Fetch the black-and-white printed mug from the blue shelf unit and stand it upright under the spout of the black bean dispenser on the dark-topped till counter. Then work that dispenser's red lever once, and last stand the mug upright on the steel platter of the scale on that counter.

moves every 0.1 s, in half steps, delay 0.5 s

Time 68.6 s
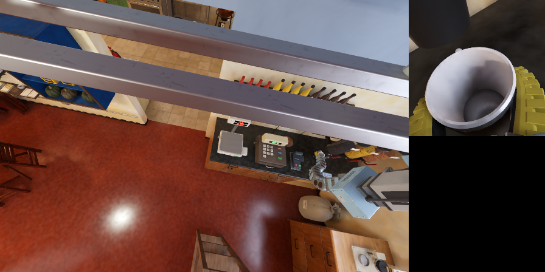C566 R935919379558547567576500435076e849865313

hold
hold
hold
R487496483
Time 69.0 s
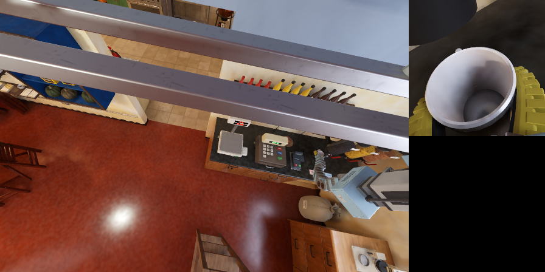C566 R936923382557547567576500435080e857866311

R472496466
R456500454
R455492448500502500500
R449492443
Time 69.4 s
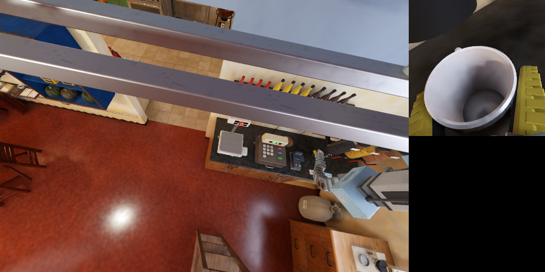C566 R936923382557547567576500435092e857866311

R447488442
R450486447
R462488459
R474494472
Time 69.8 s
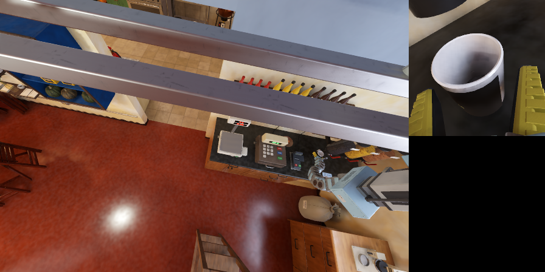C566 R930922374557547567576500435092e847867312

R489498489
hold
hold
hold
